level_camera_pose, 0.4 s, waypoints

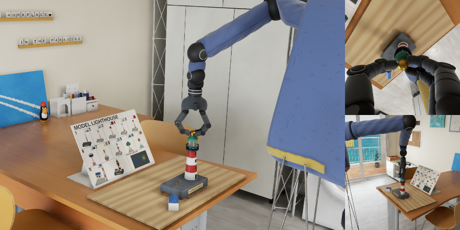R 109 575 1791, -1 100 -1, 100 1 5, 17, tips 0 -23 158, 15 18 161, -15 17 160. Base. Camera 834, 1 26 96, 100 -4 0
R527644698499600499600501505017t500500500i500500500m500500500 B500500500

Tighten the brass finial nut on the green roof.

R527644698499600500581501442000t500506497i500495497m500496497
